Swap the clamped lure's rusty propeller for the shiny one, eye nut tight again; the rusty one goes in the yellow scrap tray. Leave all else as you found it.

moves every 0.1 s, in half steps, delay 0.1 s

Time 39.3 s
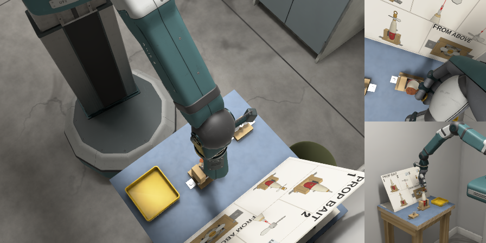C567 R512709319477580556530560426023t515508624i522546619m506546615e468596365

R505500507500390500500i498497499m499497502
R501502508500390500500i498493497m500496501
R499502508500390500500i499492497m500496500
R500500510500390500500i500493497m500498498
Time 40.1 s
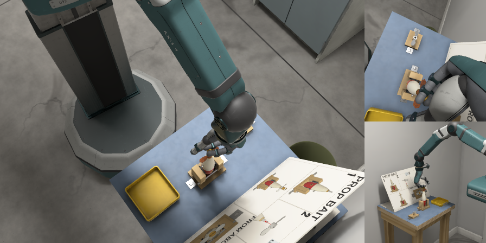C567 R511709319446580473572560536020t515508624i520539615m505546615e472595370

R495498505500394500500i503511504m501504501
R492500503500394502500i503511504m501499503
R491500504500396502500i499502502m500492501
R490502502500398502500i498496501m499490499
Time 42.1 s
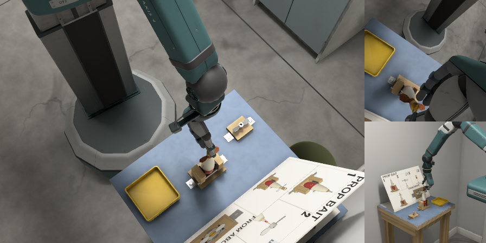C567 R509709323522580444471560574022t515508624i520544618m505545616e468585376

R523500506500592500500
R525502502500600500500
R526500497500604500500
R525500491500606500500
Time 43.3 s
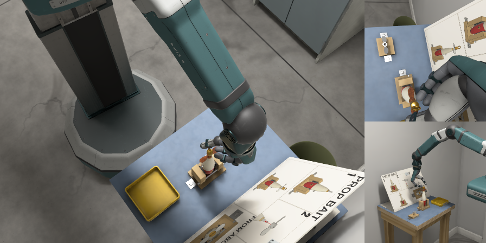C567 R516709317446580528570561463021t515508624i520543618m505545616e473602366

R482500477498618498500
R476498482498618498500
R473498487500616500500
R470500493500614500500
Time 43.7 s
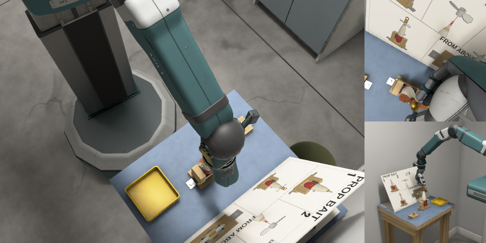C567 R513709314488580559516560422021t515508624i520543618m505545616e467599363

R471500499500614500500
R473500507500612500500
R474500511500610500500
R478500514500608500500
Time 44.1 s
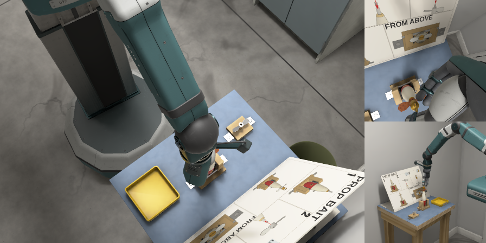C567 R509709315536580548452560436021t515508624i520543618m505545616e462592365

R481500520500604500500
R486500523500602500500
R490500524500602500500
R494500525502600500500
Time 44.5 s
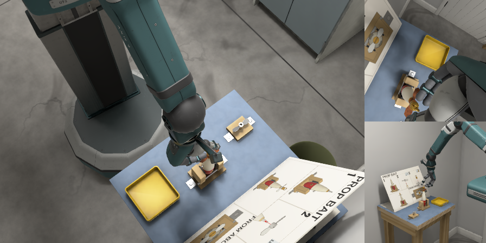C567 R507709318560580508421560488021t515508624i520543618m505545616e461586369

R501500526502598500500
R507500527502598500500
R513500524502590500500
R509500515500556500500
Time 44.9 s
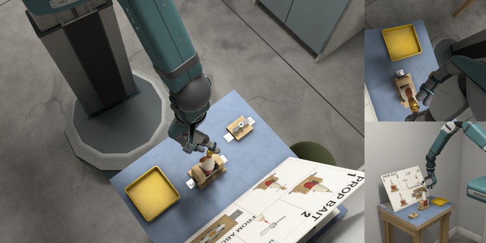C567 R508709322551580467433561543021t515508624i520543618m505545616e464583374

hold
hold
hold
R505500495
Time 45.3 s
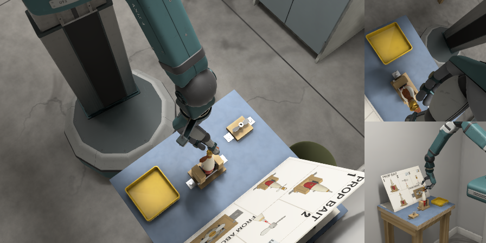C567 R508709322548579463437561548021t515508624i520543618m505545616e465583374

R511500492
R512500490
R512500490
R512498488
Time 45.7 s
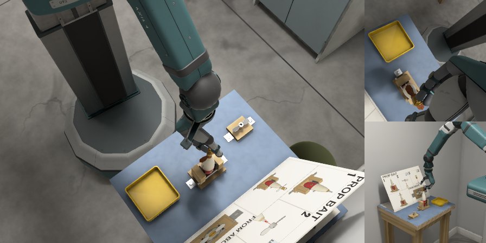C567 R510709320548580463437561548021t515508624i520543618m505545616e466585374

R510500486500496500500
R506500487500478500500m501499499
R506502487500454500500
R506502487500430500500i501498500
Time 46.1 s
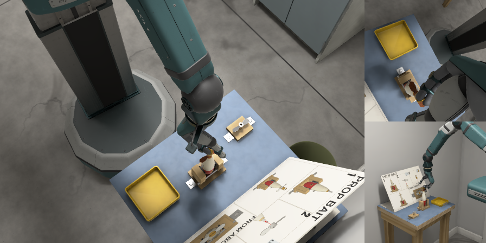C567 R511708319553580472429560537022t515508624i520544618m505545616e465586373

R505502485500412500500
R508502486500404500500i500497500m499499499
R512504486500402498500m499499500
R514504489498402498500
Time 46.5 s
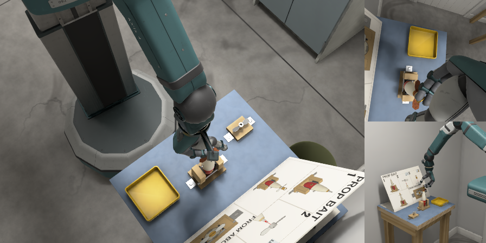C567 R511708318559580512422560484020t515508624i521542618m505544615e464587370

R511504496500402500500i499499499m499500501
R506500497500402500500i499501499m500501501
R504498497500400500500i499503499m500502501
R504500499500398500500i499503499
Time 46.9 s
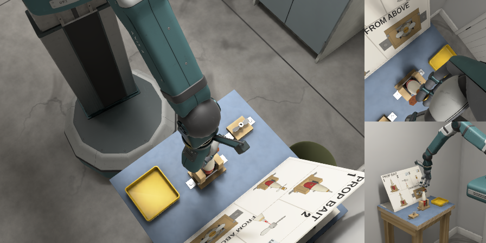C567 R513709319535580549453560435021t515508624i520543617m504545616e465591367

R506498499500398498500i500502500m501501500
R508500501500398500500i501500501m501499499
R508500501500396500500i501498502
R507500503500394500500i500496501m500498499
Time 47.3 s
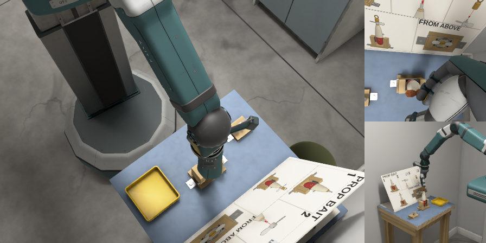C567 R513709319491580560512561421021t515508624i520544618m505545616e467595365

R505500505500396498500i500498500
R503500506500410498500i500500499
R501500506500426500500i500502499
R501500504500444500500i500503499m499501501
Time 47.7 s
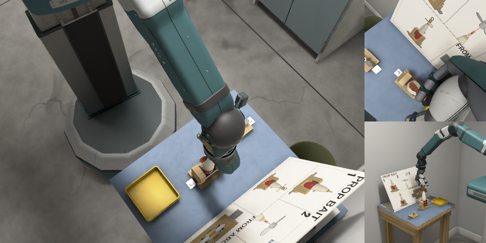C567 R512709320455580541559560446020t515508624i520543618m505543615e469597366

R502500502500460500500i500503499m499502501
R509500496500478500500m499503502
R517500491i500500501m500501501
R520500488i500498501m500499500
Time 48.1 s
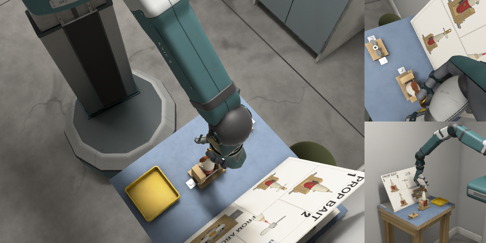C567 R514709319448580531568560459023t515508624i520545617m504546617e471599366

R520500488500500500500
R513500492m500499499
R504500497
hold
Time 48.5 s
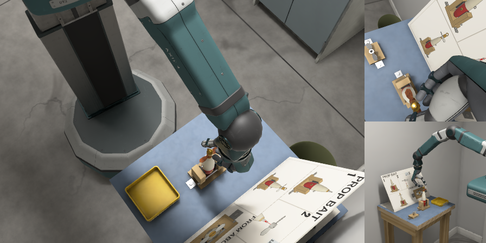C567 R517709317448580531568560459021t515508624i520543618m504544616e472602365

hold
R500480500
R498462500498504498500
R488456500488524488500
R476460502478548478500
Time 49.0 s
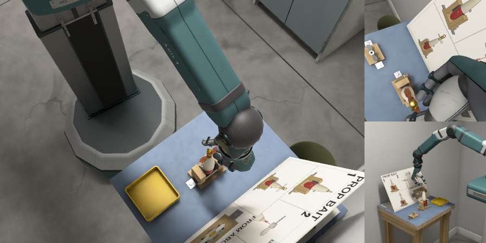C567 R516704317451581531568558455021t515508624i520543618m504544616e469595368

R467474506474562466500
R463490507472570458500
R463498507473572452500
R461502509476570447500
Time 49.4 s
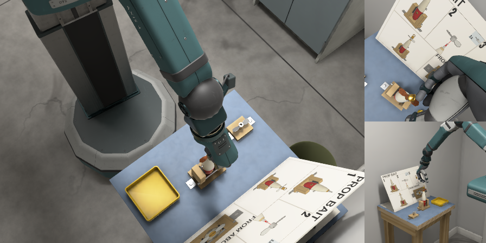C567 R511700318490595528548529418021t515508624i520543618m504544616e459578375

R461504511479566443500
R461504511481560442500
R469504508487546452500
R478504504491532463500
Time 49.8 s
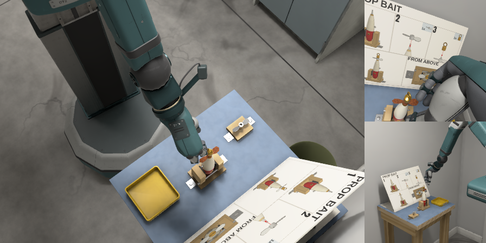C567 R505700319539592508511504401021t515508624i520543618m504544616e454574377

R490504502494516479500
hold
R500502500
hold
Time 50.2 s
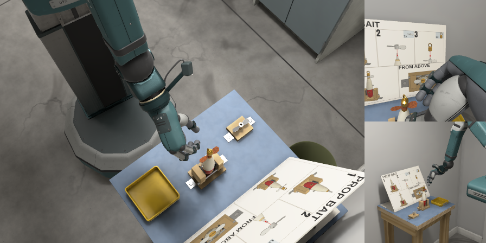C567 R503700320551586500501499400021t515508624i520543618m504544616e454575376

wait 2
Ri500503502
Rt500495501i500517508m501498496
Rt500488500i499540510m502494479
Rt500484499i497549505m502497466
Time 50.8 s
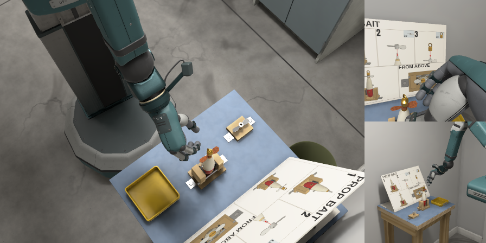C567 R503700319551586500501500400029t515505625i520555624m505543613e454575375

Rt500485498i495543497m501502469
Rm499503484
Ri498510497
Rm500502496
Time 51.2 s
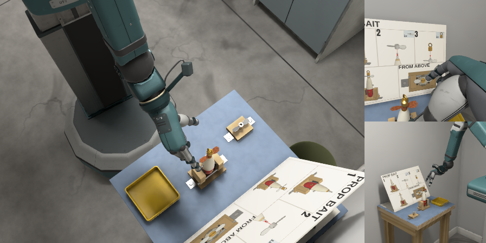C567 R503700319551586500501500400070t515488623i516604624m506542578e454575375

hold
hold
R510510498500498500500t500505502i499492502
R522522496t500512502i499482502
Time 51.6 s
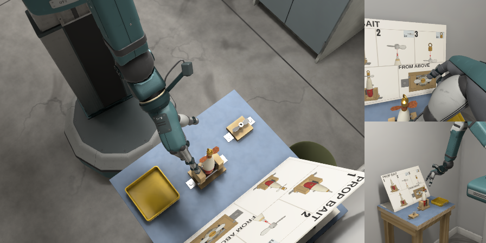C567 R504701319551586500501500400072t515487623i516605624m507544574e455576375

R530532495500496500500i500483501
R530536495500496500500t500512500i500488500
R522532496500496500500i500489500
R514526497i500488500
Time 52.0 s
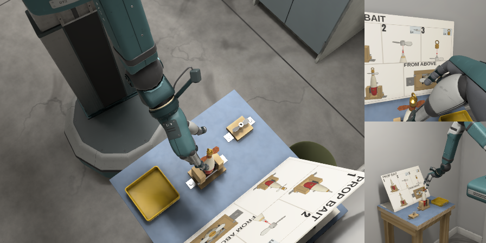C567 R510708319551586502504500400047t515502627i515585625m507544574e460583371

R508514499t500504499i500488500
Rt500510500i500495500
Rt500511500i500495500
Rt500510500i500496500
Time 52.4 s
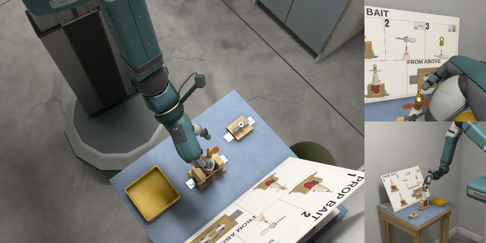C567 R511710318551586502505500400033t515510625i515573626m507544574e461584370

Rt500510500
R500500500t500504500i500494500
Rt500504500i500494500
Rt500505500i500494500
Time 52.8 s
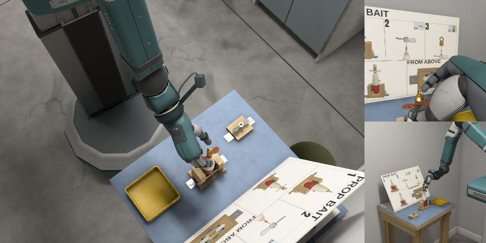C567 R511710318551586502505500400021t515520625i515568626m507544574e461584370

Rt500505500i500494500
Rt500506500i500494500
Rt500506500i501494500
Rt500506500i501494500
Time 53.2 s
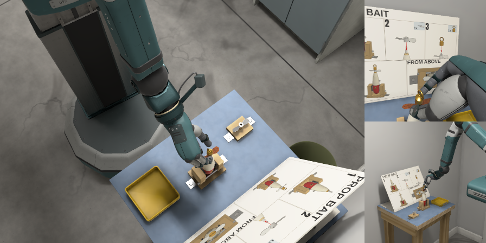C567 R511710318551586502505500400011t515526625i515560626m507544574e461584370

Rt500506500i501494500
Rt500506500i500499500
hold
Rt500506498i501492497m500500499
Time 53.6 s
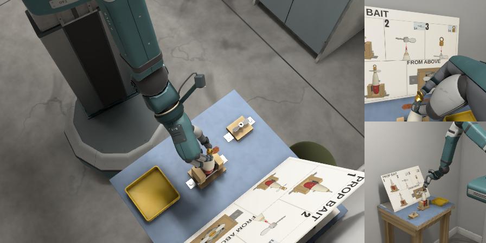C567 R511710318551586502505500400005t515531625i516558627m507544574e461584370

Rt500509496i502485495m500500497
R500500500500498502500t501513496i503482494
R500498500499494506500t502513496i503484494m500500497
R502496500500492510500m500500497
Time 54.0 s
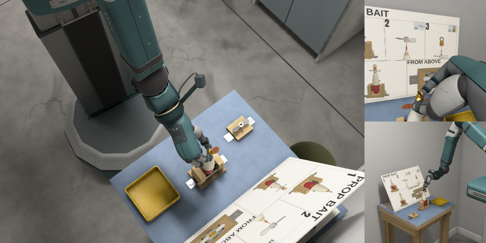C567 R511710318550587503506500400003t515532624i516556626m507544572e461584371

R502494500500490510500m500500497
R502494502499492508500m500500497
R500494502
R500494500500498502500i502486495m500500497
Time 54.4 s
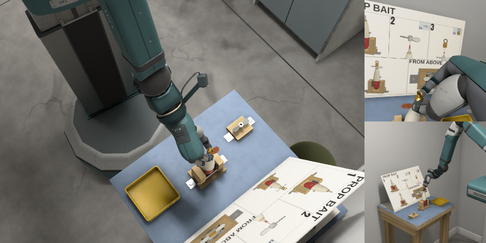C567 R511709318544590505512500401003t515531625i517555626m507544568e460583372

R498492500500502498500
R498488500501504494500t502514496m500500497
R498486500501508492500
R498484500500508490500
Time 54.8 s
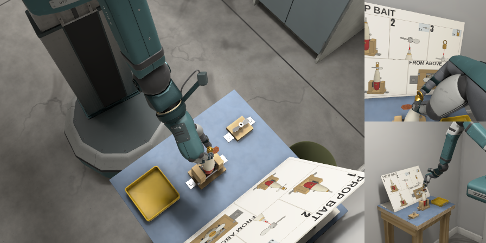C567 R511707318546589504510500400003t515532624i517555626m507544565e460581373

R498486500501506492500m500501498
R498488500501504496500
R500494500502502498500
hold
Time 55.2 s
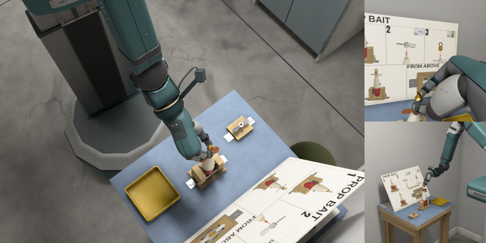C567 R511704318550586503505500400004t515532625i517555626m507545563e459580373

hold
hold
R495498517
R489500541500496500500
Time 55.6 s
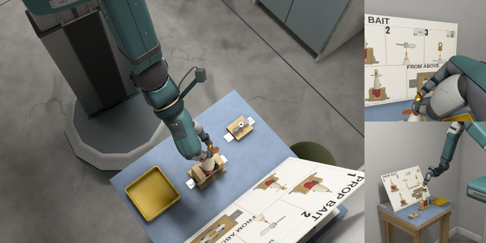C567 R511704320551586503505500400004t515532625i517555626m507545562e459579374

R482504568498494500500
R477514586500492500500
R480544581500492500500
R486576566500494500500
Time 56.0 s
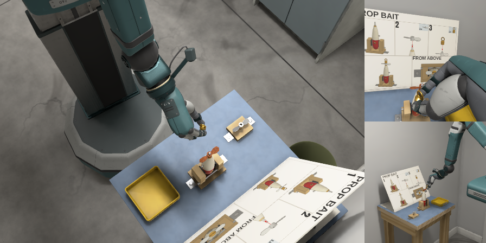C567 R506708336550586505511499401004t515532625i517555626m507545562e461579376

R493600540502496500500
R499612518
R499616508
R497612507
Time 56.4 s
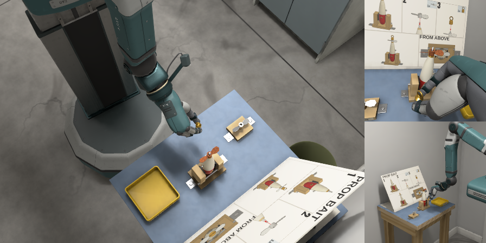C567 R505732341550586507513500401004t515532625i517555626m507545562e472600366

R497600505
R496584503t503514496
R498558500
R498536500
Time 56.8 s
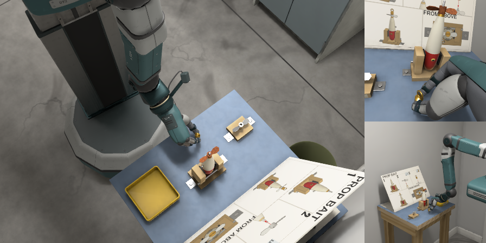C567 R505750342551586507513501401004t516531625i517555626m507545562e476619361

R498516500498500500500
hold
R498504498500500500500
hold
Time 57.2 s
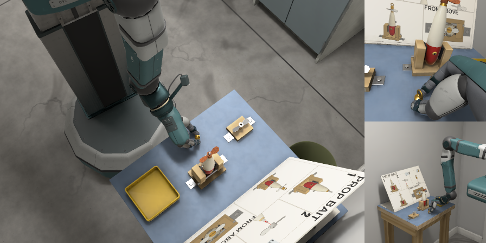C567 R505752342551586506513500401004t518531625i517555626m507545562e476621361

Rt500511497i501489496
R500502500t500504499i500496499
Rt500499500i500501500
R500500498t500497500i500503500
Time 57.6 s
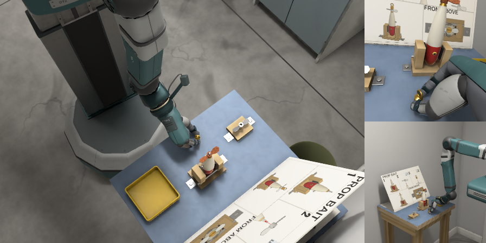C567 R505752342551586506513500401005t518530625i517556626m507545562e476621361

R500496498t500495500i500506500
R498486500t499489499i499516499m500499505
R496472501t498493499i499513499m500499504
R482456501500502500500t498499500i499507500m500499508
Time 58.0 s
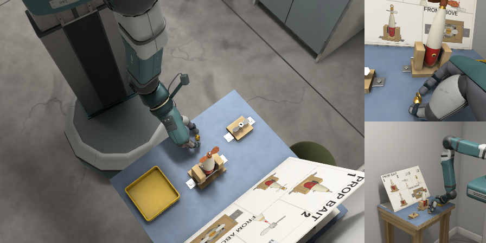C567 R504749342551586506513500401020t517521624i516569625m507544566e476617362

R468446502500506500500i499501500m500499507
R466456502500506500500m499500506
R472470501500506500500
R484484501
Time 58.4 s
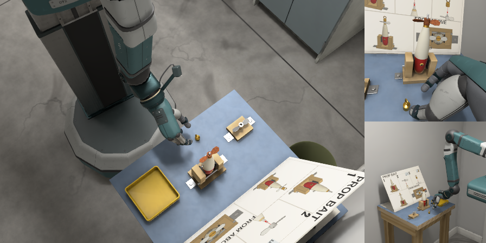C567 R498740342551586504509500400018t515523625i515570625m506543573e471608361

Rm500500501
hold
hold
R502484498
R503462495498498502500
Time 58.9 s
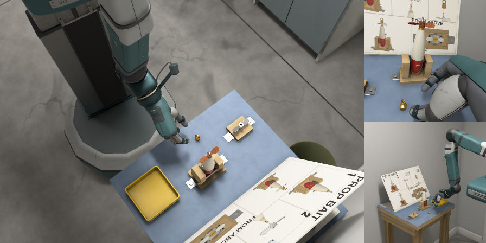C567 R497739343551586504508500400018t515524625i515570625m506543574e471606362

R503436493
R505416493498496502500
R506402491497496505500
R508398486497494505500
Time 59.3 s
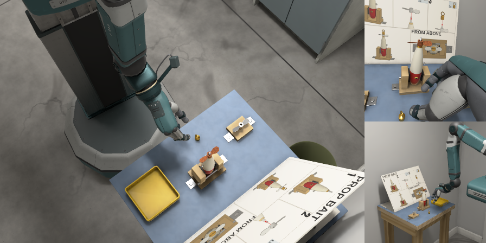C567 R498723341549587504510498401018t515524625i515570625m506543574e465589369

R514406467499496506500
R520422443500498510500
R525450424500498510500
R526480418502498510500
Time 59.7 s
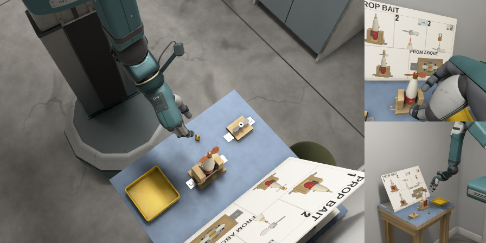C567 R501705332544590504513498401018t515524625i515570625m506543574e456575377

R520496431502500510500
R511500451501500506500
R504498475
R501498492
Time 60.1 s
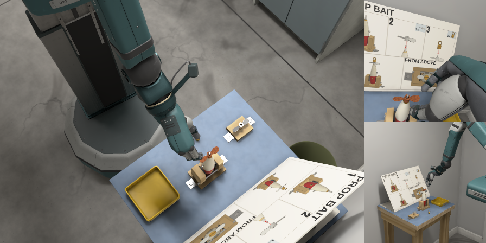C567 R505704319539592505514500401018t515524625i515570625m506543574e456577375

hold
hold
R508514499500498500500
R516526497
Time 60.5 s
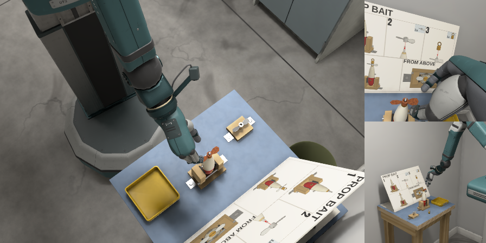C567 R506705319539592505514500401018t515524625i515570625m506543574e456578374

R524534498500496500500
R526538497500496500500
R520534498
R512528500500498500500
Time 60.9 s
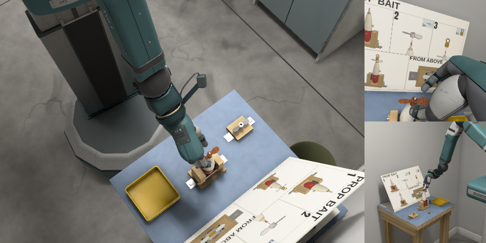C567 R510712318539592506516500401018t515524625i515570625m506543574e461584370

R506516499
hold
hold
hold
hold
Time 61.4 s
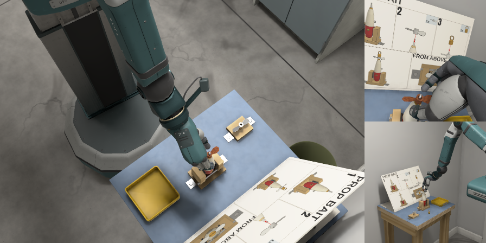C567 R511715318539592507517500401018t515524625i515570625m506543574e462586369

Rt500506500i500495500
hold
Rt500506500i500495500
Rt500505500i500495500
Rt500505500i500495500
